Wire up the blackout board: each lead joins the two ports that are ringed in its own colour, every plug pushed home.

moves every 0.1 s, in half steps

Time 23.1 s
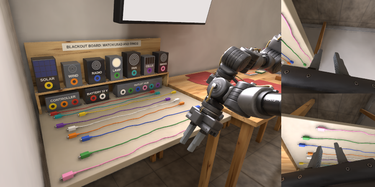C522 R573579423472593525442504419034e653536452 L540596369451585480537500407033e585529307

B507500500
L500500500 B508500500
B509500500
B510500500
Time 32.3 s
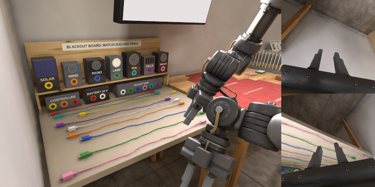C522 R540579386465593513474504403034e606536440 L529596323461585464567500426033e595529281

R497502503 B549498452
B555497445
B561497440
R500502500 B565496435
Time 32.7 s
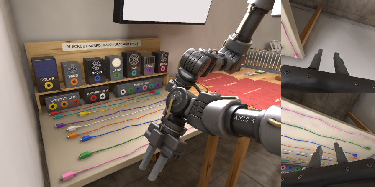C522 R524579402468593519459504409034e599536444 L503596342455585471554500416033e563529289

L498502502 B569496432
B572495428
B572495428
B572495428
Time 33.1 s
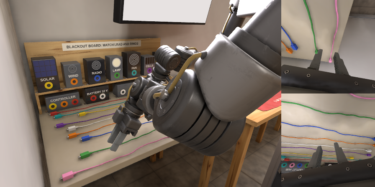C522 R508579425473593525440504420034e590536452 L474596372450585481535500406033e522529307

B572495430
B571495430
R500500502 B567495433
B565496437
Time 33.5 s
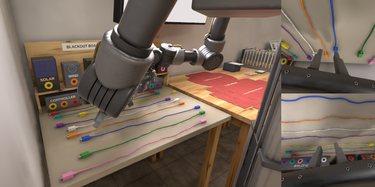C522 R498579451479593530425504434034e583536460 L454596406448585491515500401033e487529333

B560496442
B554497447
B546497454
R503498497 B541498461
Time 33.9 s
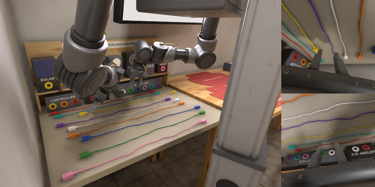C522 R493579472483593533416504446034e579536468 L443596434447585499500499400033e463529358

R501498497 B533498468
L501498497 B525499477
B516499485
R500498496 L500498496 B507499493
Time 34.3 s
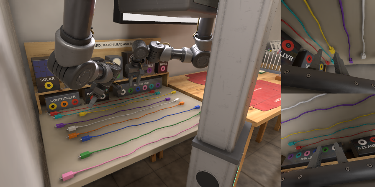C522 R491580481485593534413504451034e576536472 L439596446447585502494499400033e453529370

hold
hold
hold
hold
